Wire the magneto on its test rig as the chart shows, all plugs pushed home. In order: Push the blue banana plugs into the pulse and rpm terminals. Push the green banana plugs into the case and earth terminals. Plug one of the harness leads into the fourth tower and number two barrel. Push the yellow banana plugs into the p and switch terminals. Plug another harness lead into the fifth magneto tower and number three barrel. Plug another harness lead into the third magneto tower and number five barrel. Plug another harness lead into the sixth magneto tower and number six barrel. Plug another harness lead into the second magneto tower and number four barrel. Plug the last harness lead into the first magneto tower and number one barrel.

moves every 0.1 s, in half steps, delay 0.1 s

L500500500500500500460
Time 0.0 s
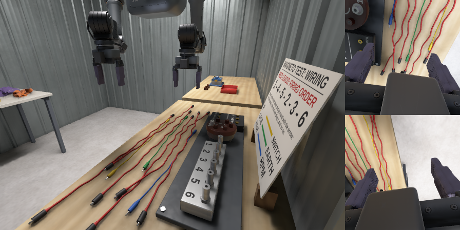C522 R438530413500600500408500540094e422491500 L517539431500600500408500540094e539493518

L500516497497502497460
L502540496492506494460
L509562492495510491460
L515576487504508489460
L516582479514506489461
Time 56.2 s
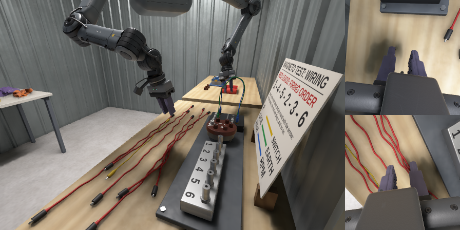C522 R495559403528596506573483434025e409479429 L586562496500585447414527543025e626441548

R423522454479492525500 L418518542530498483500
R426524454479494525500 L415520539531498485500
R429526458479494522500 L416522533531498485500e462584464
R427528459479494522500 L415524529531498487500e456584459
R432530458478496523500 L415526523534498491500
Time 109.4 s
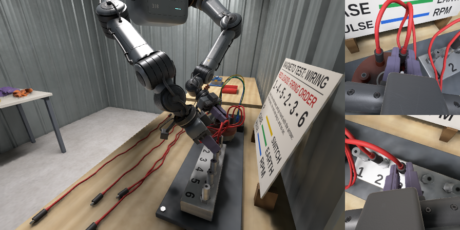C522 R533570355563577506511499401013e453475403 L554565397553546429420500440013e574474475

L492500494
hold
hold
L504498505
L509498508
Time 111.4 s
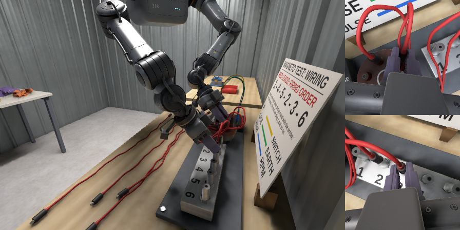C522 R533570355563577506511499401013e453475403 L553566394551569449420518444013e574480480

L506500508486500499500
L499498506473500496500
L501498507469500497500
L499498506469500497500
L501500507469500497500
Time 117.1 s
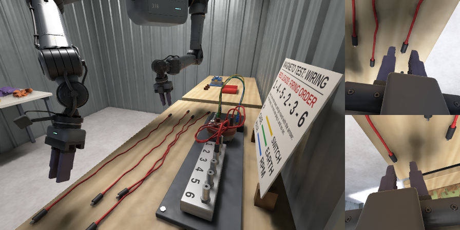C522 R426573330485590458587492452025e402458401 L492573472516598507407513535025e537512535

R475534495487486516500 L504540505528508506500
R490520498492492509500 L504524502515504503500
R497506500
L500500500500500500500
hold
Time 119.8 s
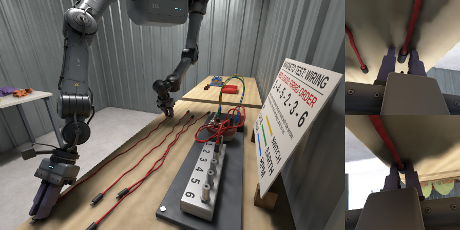C522 R414593319475572435593500463014e421480408 L496594481520589541410500543025e529510525

hold
hold
hold
R502494499 L503494500
R502486499 L503486500
R497474500 L500476500
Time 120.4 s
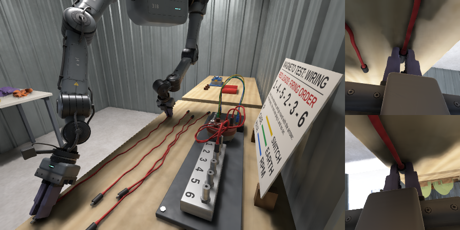C522 R414592319475572435593500464013e420480407 L496593481520589541410500543013e529510526

R500468500502502499500 L497468500498498501500
R506468501505508491500 L490458498488490502500
R517468502508516481500 L486452496480482504500
R526468507509518477500 L484448493474478506500
R539468507511518475500 L484446487472478507500
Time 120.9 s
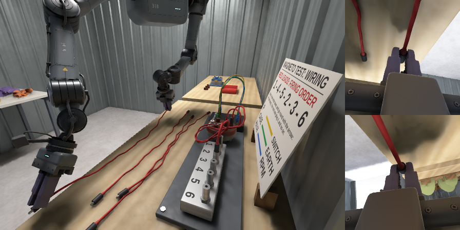C522 R416584320477577440589493456013e411470403 L494582480514594532406502534013e528511535

R549470509512518477500 L486446483473478504500
R554474510512518477500 L491448479473478504500
R557476510511520475500 L492448475471480506500
R559478511511520475500 L494448471470480504500
R560480510511518475500 L498450466470480501500
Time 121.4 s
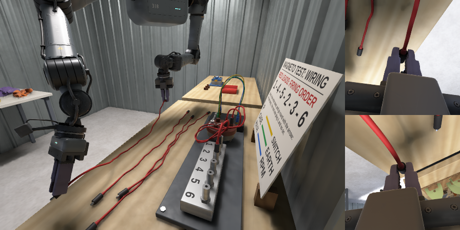C522 R431576323486587452576479439013e407464401 L490567474504600507401503513013e535511544

R562480509511518475500 L501452463470480501500
R566482511511518475500 L504456461470480501500
R566482511511518475500 L509458461470480499500
R566484511511518475500 L513462459469480497500
R564484509509518477500 L516466456471482496500
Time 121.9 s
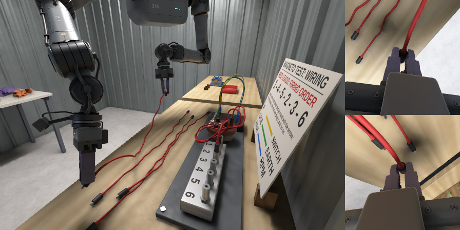C522 R447571325498592462560470426013e409463400 L491555465505598481400504494013e552511536

R566486511509518477500 L522468454472482494500
R566486511512518477500e521500493 L527474454471480493500
R567486509511518475500e521500493 L532478453471480493500
R566486508511518475500 L536482452472480492500e538460417
R563490510511518475500 L539488453474478490500e526460424
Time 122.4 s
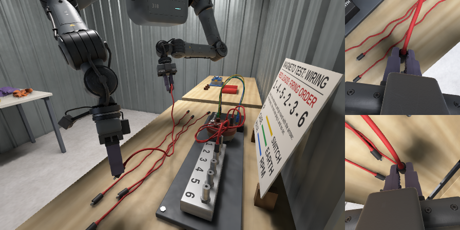C522 R467566328516594471536467413013e414464399 L499546451518587454404506472013e570503513

R564490509509518477500 L543492452473478489500e520458427
R566490508509520477500 L549494449474478488500e515456433
R567490509511520475500 L552500450477476488500
R567490509510518474500 L557506453477474488500
R568492507508518475500 L562510452477474488500
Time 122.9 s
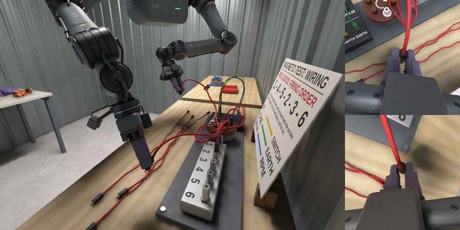C522 R485564331532591476511471405013e419467399 L512545437539570441413506450013e575491494

R568492507509518477500 L569514451479474487500
R568492507509518477500 L574518452481474487500
R566494505509518477500 L578524454483472488500
R566498505509518477500 L581528454485470489500
R562498503509520477500 L587534457488468492500
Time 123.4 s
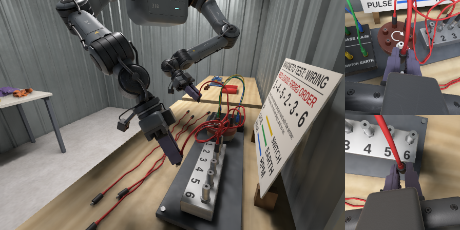C522 R504562332548584476489479403013e425472401 L532551424563553443431504428013e575484484

R559500503510520474500 L588536462491468495500
R557504503508520475500 L587536470492470496500
R551508499509520477500 L585536477495472497500
R544510497509518477500 L571530486497476500500
R532512495508518478500 L551522489498482501500
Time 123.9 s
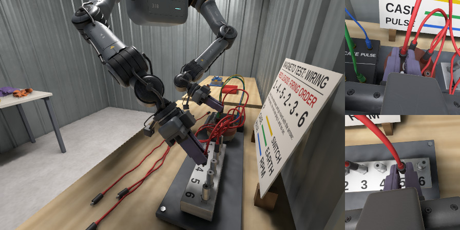C522 R520563333562574473467494406013e434478404 L557560415580545460455501411013e571486484

R516508497505512488500 L526514497498490501500
R504502499502504496500
hold
hold
hold
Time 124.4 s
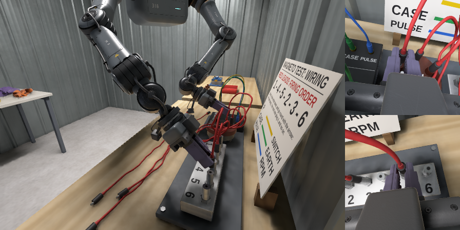C522 R523564332566569471460500408013e438481406 L561563414582545465461500408013e570487484

hold
hold
hold
hold
hold
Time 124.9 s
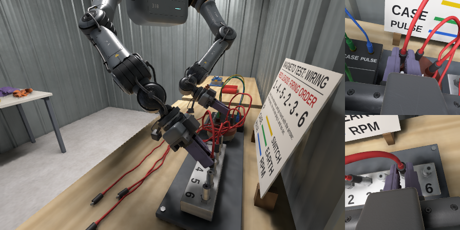C522 R523564332566570471460500408013e438481406 L561563414582545465461500408013e570487484

hold
hold
hold
hold
hold
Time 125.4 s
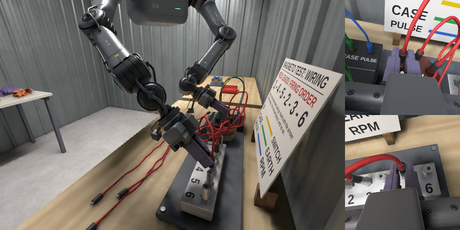C522 R523564332566570471460500408013e438481406 L561563414582545465461500408013e570487484

hold
hold
hold
hold
hold
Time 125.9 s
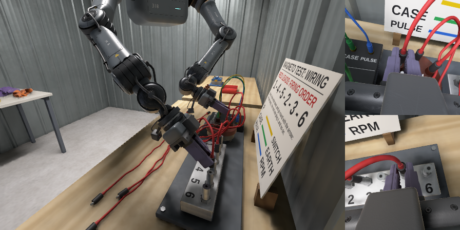C522 R523564332566570471460500408013e438481406 L561563414582545465461500408013e570487484

hold
hold
hold
hold
hold
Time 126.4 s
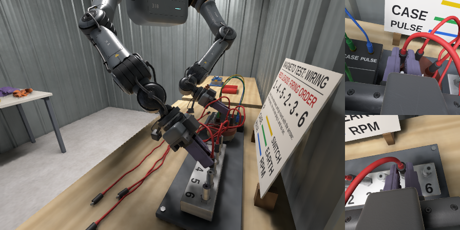C522 R523564332566569471460500408013e438481406 L561563414582545465461500408013e570487484

hold
hold
hold
hold
hold
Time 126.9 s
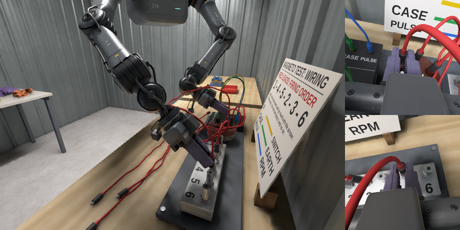C522 R523564332566569471460500408013e438481406 L561563414582545465461500408013e570487484

hold
hold
hold
hold
hold
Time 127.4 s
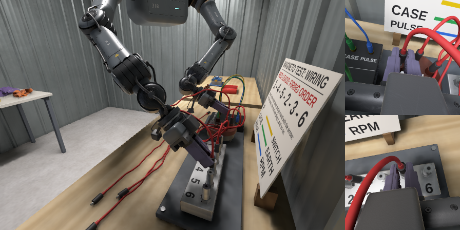C522 R523564332566569471460500408013e438481406 L561563414582545465461500408013e570487484

R500506500 L499506498
R501512502500498500500 L500512497
R501514502 L499512498500502500500
R499512498 L500510500
R498512501501500502500 L500512500
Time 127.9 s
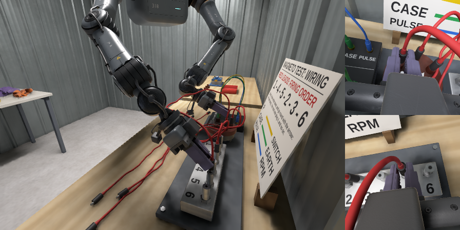C522 R523567332566569472461500408013e440481406 L561565413582545464460500408013e569487484

R498514504 L500512500500500503500
R497516505 L498510501
R495520507501500504500 L498512501
R493524511 L500516503501500504500
R490528513504500505500 L500518503
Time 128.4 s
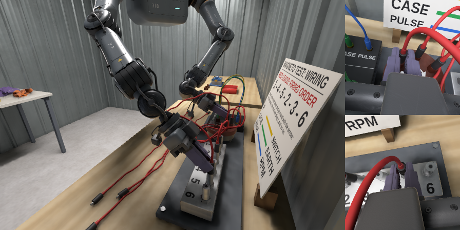C522 R523568332566570472461499408013e442481407 L561567413582545465460500408013e568487484

R490530516505500506500 L498518504
R487530519 L498516504501502504500
R487530519504500507500 L498516504502502506500
hold
hold
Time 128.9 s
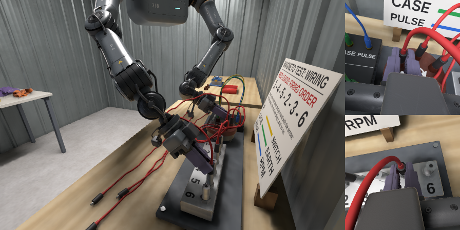C522 R523569332566569471461499408013e442482407 L561568413582546465461500408013e567488484

hold
R495516509502498506500 L500508503500502503500
R500506503501498502510 L500502500500502500510
R501504502500500500509 L500500500500500500509
R501502502
hold
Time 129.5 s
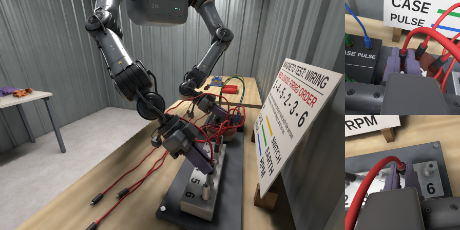C522 R523569332567568471461500408014e442482407 L561568413582545465460500408013e567488484

hold
hold
L497500500
R494492502 L493494504
R487482506 L484486508
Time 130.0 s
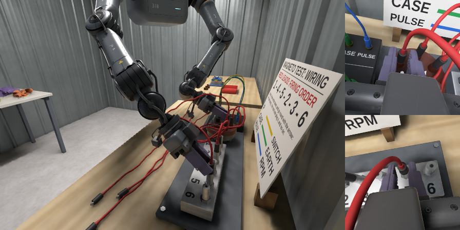C522 R523569333566569471461499408022e443482407 L561568413582546465460500408022e567488484

R475470508 L472476513
R470464511500498500503 L464470516
R466468512499492506500 L464466522
R463476512500488510500 L466466531
R455478511500488513500 L468464539
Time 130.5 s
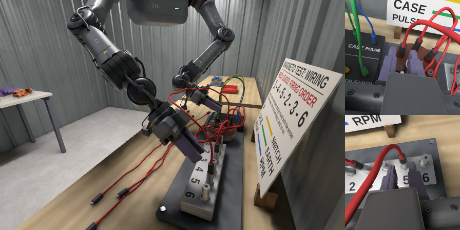C522 R516561335565571474464498407022e428481407 L552560418581546464460500408022e569488485

R443480513500488513500e449470488 L466464541501502502503
R436482516500488513500e444468489 L466474531507514505500
R433480513501488514500e449472495 L467484519509526508500
R435480515501488514500e452474498 L469488523513530510500e535498520
R436482514500490513500 L467486529515532511500e537500526
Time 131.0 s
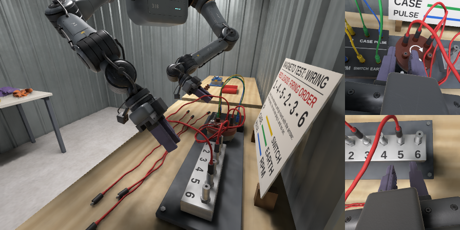C522 R499555339558579481476494403025e414474405 L543552427574552456448502415025e575487488

R433484513499490514500 L468484537515530511500e538498528
R433482513500490516500 L470482543517530512500e537498532
R432482515501492514500 L471482547519530510500
R432482515501492514500 L474486550519528510500
R432482515500492516500 L475488552522528511500
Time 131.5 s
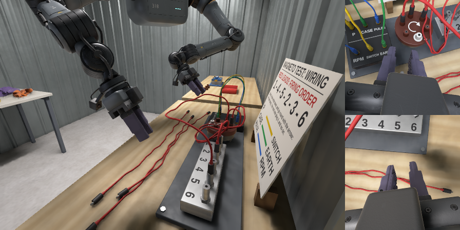C522 R480550343548586485485491402025e401465405 L535547439552567447425508435025e586487497

R433480513498492517500 L477488550523528509500
R433482516500492518500 L479492551522526508500
R433480516501492517500 L482496551524526507500
R435478515501494517500 L485500548525526505500
R432478515500494518500 L488506546525524505500
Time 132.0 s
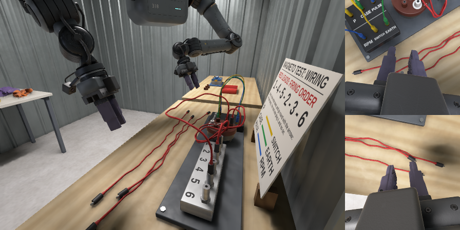C522 R462544347534593488494489401025e391457407 L529545453533582453410513459025e591492515

R432480515498492520500 L495516541525524502500
R432478515498492520500 L499524537526526500500
R435476515498494520500 L506534529526526497500
R435476515498494520500 L512546521525524492500
R432478515497494521500 L520562509524524488500
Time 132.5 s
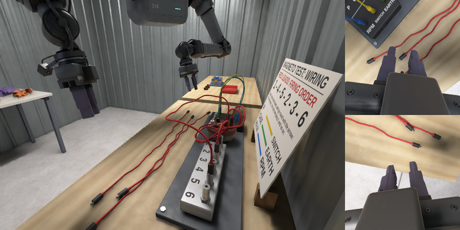C522 R443538352517598488503487401025e383448410 L529552463523592469403520486025e584500537

R433478513497494521500 L530574499520524483500
R442482514497494521500 L535580489516524479500
R452486511495496519500 L539580481512522477500
R459492507494496521500 L534566482509518480500
R471500506494496521500 L527548488504514483500
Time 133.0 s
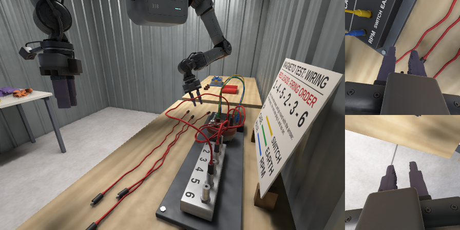C522 R426533355498599484511484402025e377440413 L538573461535591478408538511025e583501532

R484502503 L513526494502508490500
R496500501498498504500 L506506498
hold
hold
B500500501
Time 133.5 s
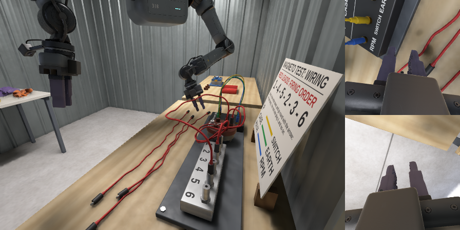C522 R423533356491598481514482403025e377440414 L540577460539589477411543517025e585499524

B500500510
B501500525
B501500542
B501501555
B501501561
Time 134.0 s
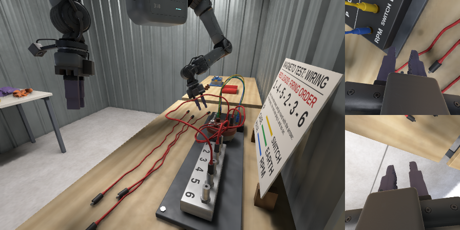C522 R439533351493598480523482404025e385440406 L545577465541589481410543508025e584499532

B501500561
B501500555
B501500543
B501500527
B500500511
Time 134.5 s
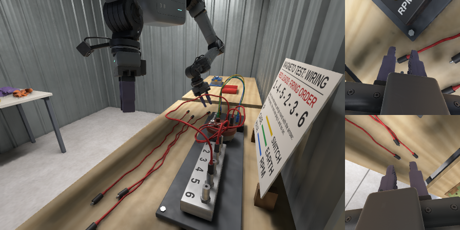C522 R473533345497598479542482411025e410440387 L554577478544589490410543490025e578499552

hold
hold
hold
hold
hold
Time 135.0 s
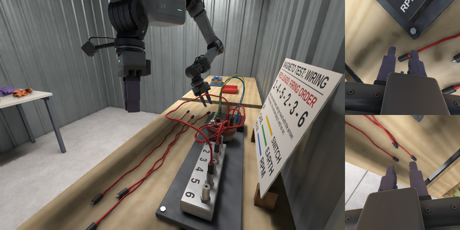C522 R474533344497598479543482411025e413440385 L554577479544589490410543489025e577499554

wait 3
Le503498510
hold
hold
R476510483493494501500 L504512502510510502500
R452526467487490503500 L505524503522520505500
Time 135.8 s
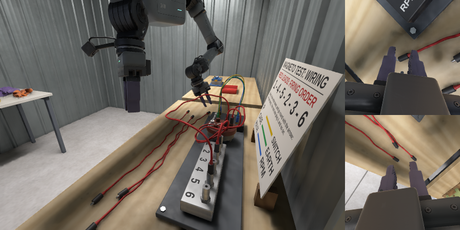C522 R474533344498598478543482412025e413440385 L554577479544589491410543491025e577499555

R440548461485488507500 L499526506526526507500e456524518
R443564459485484510500 L500520503525526508500e457520517
R450578464485484513500 L501514507523524509500e458518509
R458586467486484517500 L497508505523524509500
R474594480487484521500 L495504504523526509500
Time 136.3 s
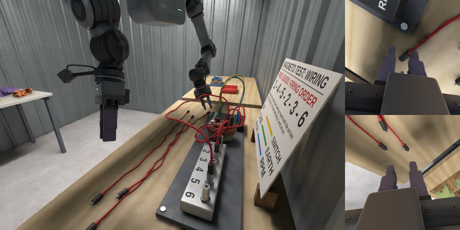C522 R459550333492593465557475422025e409441387 L555583480536593503409534522025e566505559

R489596493488486526500 L494502505525526511500
R514590514490488532500 L495498507526524510500
R537582529491492533500 L494496505523524509500
R553568539494496534500 L495496504523524509500
R555554545495500535500 L497498505525524511500
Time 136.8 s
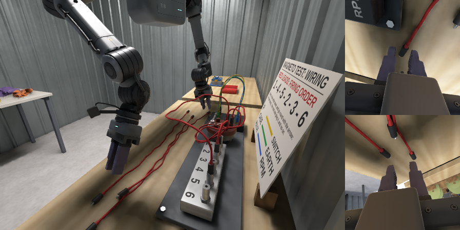C522 R461574336472585455570486430025e423462387 L553583481529594517415517550025e554509557

R549538537494502531500 L495498504525524511500
R537526529496504524500 L498500504523522509500
R518512516499502514500 L498502501514514507500
L499500498504504502500
hold
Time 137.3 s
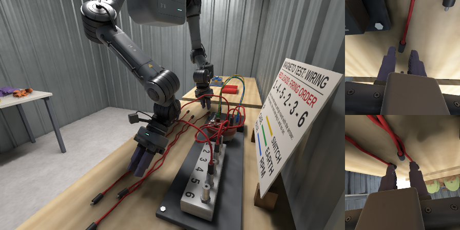C522 R470582343454575453571500429025e445478392 L553583482525592529425500566025e546511551

hold
hold
hold
hold
hold
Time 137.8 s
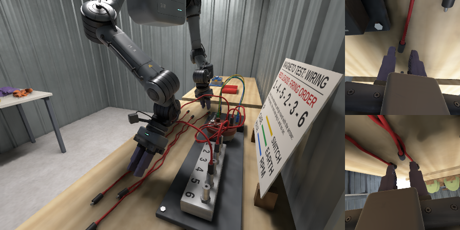C522 R470582343454575453571500430025e445478392 L552583482526592530424500566025e546511551

Le505500506
hold
R500502500 Le509498508
R496502495498500501487 L501500502502500499500
R478504479497500505500 L508504509505500496500
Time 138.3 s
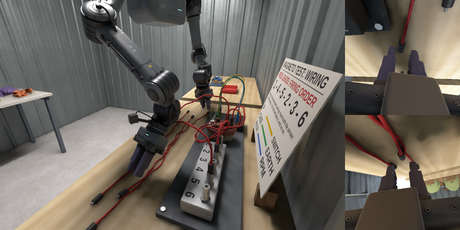C522 R470582343454575453571500429025e445478392 L552583482526592530424500565025e547511552

R461508465494500508500 L514510514508500494500
R456512459491500508500 L514514517509500492500
R458516462491500508500 L514516517509500492500
R463518468492498506500 L513518515508500494500
R469520471492498506500 L512520511506500492500
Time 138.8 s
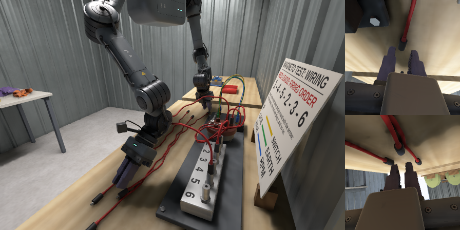C522 R460585334449569448571500429012e446479392 L556586486531588536424500565025e550510551

R473520476495500507500 L508522509506500495500
R479520481497500505500 L506520508505500496500
R487520487 L505520506
R495520497 L503518503
R498514501 L500514500
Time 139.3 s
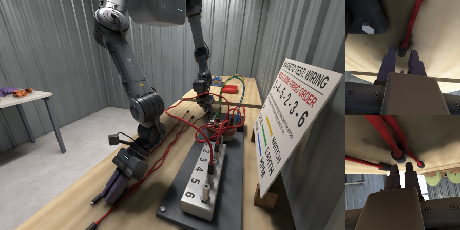C522 R454591328446564446571500430012e452482395 L558592489535585540424500565025e552509547

R500510500 L500510500
R503506497 L499506498
R507502496500500500508 L500502500
hold
hold
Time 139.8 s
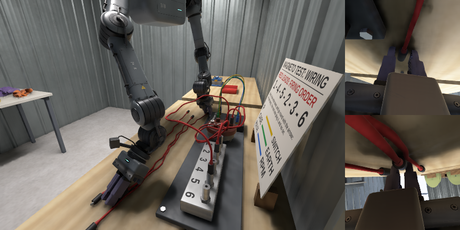C522 R454593328446564446571501430012e455484396 L558594489535585540424500565025e552509546

R503500497
R504500499
R511500507
R518500516
R523500525
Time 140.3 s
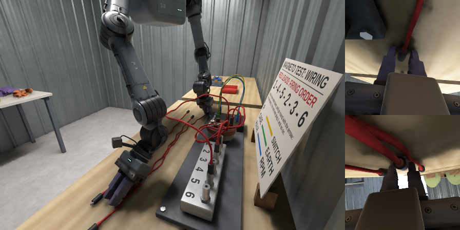C522 R456593329446564446571500430020e455484396 L558594489535585540424500565025e552509546

R526500528
R522502523
R517502517
hold
hold
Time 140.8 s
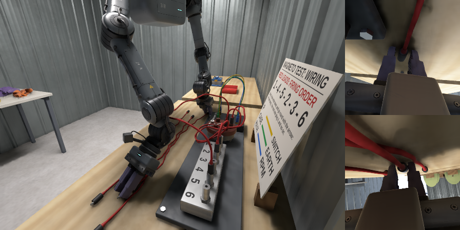C522 R461593335446564445571500430020e456485397 L558594489535585540424500565025e552509546

R503502503500500500480 L500502500500502500475
hold
hold
hold
hold
